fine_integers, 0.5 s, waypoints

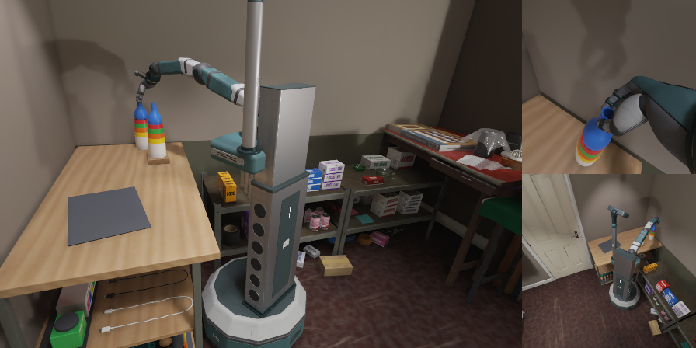R 883 76 1087, 18 35 -92, 92 -40 3, 19, tips 15 29 124, 21 61 126, 4 64 126. Base. Camera -735 936 1403, 57 -72 -40, -76 -64 6
88319,7597,108715,-24221,-15942,-5181,1873,1533,2853,12396,2148,6081,12552,384,6372,12553,0,0,0

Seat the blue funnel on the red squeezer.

88373,7636,107653,-24200,-15982,-5154,379,1607,4736,11879,2045,4985,12194,458,5452,12206,0,1,4
